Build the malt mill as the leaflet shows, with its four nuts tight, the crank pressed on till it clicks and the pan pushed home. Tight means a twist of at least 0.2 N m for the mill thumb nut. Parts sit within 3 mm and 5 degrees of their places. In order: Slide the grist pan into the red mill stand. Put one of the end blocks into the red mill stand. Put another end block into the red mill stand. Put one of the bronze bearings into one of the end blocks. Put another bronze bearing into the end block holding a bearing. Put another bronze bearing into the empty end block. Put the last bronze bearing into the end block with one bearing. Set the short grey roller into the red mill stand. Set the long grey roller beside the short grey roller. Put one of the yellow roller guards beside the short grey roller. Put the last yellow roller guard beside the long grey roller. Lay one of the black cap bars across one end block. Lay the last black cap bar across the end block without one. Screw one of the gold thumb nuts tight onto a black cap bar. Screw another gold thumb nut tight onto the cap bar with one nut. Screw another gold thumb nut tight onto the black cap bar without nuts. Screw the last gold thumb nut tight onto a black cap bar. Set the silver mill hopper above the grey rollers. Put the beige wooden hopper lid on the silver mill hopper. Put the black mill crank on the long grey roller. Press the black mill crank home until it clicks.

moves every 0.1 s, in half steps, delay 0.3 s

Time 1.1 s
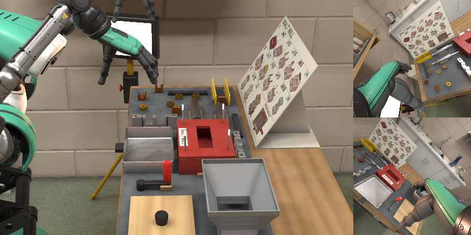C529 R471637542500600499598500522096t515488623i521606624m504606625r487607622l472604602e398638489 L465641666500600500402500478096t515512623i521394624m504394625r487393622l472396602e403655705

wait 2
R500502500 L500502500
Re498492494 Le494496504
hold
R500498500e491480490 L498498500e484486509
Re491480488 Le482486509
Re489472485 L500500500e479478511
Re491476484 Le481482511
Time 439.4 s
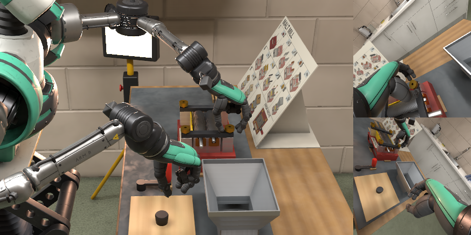C529 R498666476500600500580500560018t515531624i523563625m506564625r490540566l479539560e413632411 L535679561500600498403499477031t515477624i524430625m506431625r490460566l478461559e468630631

L498498500502432502500t500496500i500505500m500501500e520468437
L498498500502464502500t500496500i500505500
Lt500501500i500505500
Lt500498500i499501500m500503499
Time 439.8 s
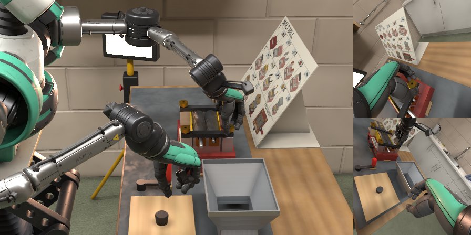C529 R498666476500600500580500560018t515531624i523563625m506564625r490540566l479539560e413632411 L535680561501600498449499414021t515471624i524436625m506435626r490460566l478462559e476629612

L498500500500508502500t501489497i499504498m499508497r500500499l500499499e500488506
L498500500500530500500t502480494i498508497m499511496r500500497l501499498e494472526
L498498500500558500500t502477492i498511496m499513495l501499497
L498498500500588500500r500500497
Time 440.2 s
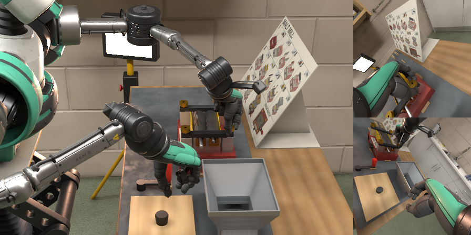C529 R498666476500600500580500560018t515531624i523563625m506564625r490540566l479539560e413632411 L535679561501600499463499407019t515471625i524439626m507434626r490460566l478462559e477627607

L498500502498612500500i498511496r500500497l500500498
L498500502498622500500t500478492r500500497l500500498
L500500502498624498500r500500497l500500498e447498595
L500500502498622498500
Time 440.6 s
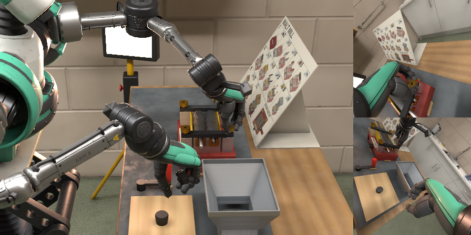C529 R498666476500600500580500560018t515531624i523563625m506564625r490540566l479539560e413632411 L535679561500600500431500427015t517468624i524440625m506436626r490460563l479460556e475623616

L500498502498616498500r500499497l500499498
L502498502498606498500
L504498502498596498500
L504498500498590498500t498477492r499499499l500499498
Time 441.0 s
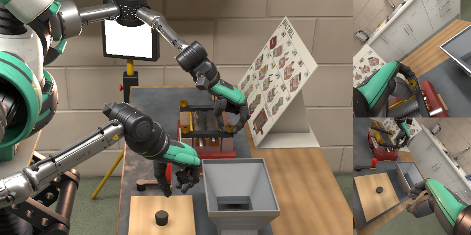C529 R498666476500600500580500560018t515531624i523563625m506564625r490540566l479539560e413631411 L534679561500600500400500505015t517468625i524440625m506437625r491460559l479460554e465622635

L506498500496588498500
L506498500496588500500
L508498501498594500500t497477491i499509497m500509496r500498499
L508498499498606498500
